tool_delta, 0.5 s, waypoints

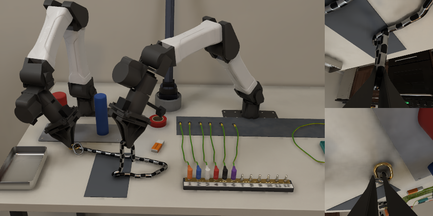R -284 685 1024, 56 82 -6, 32 -15 93, 13. L -87 605 904, -42 82 -39, 67 -1 -74, 10. Camera 710, 0 48 88, 100 -1 0

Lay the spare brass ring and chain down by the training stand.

R467505433501500499501 L522483570501503501490
